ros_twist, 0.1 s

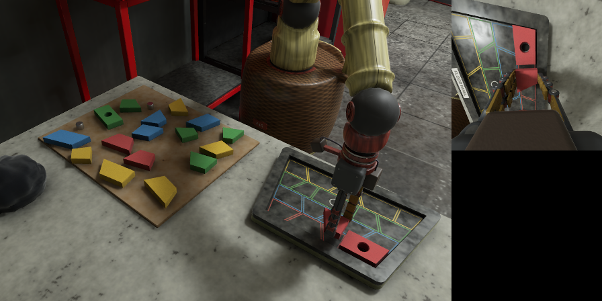R 568 464 81, 1 0 -100, 100 7 1, 50. Base. Camera 1138 609 709, -60 -49 -64, -65 76 2

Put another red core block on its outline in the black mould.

twist: {linear: {x: 0.000, y: 0.000, z: 0.000}, angular: {x: 0.00, y: 0.00, z: 0.00}}
gripper: {position: 0.044}
cmd_vel: {linear: {x: 0.000, y: 0.000}, angular: {z: 0.00}}
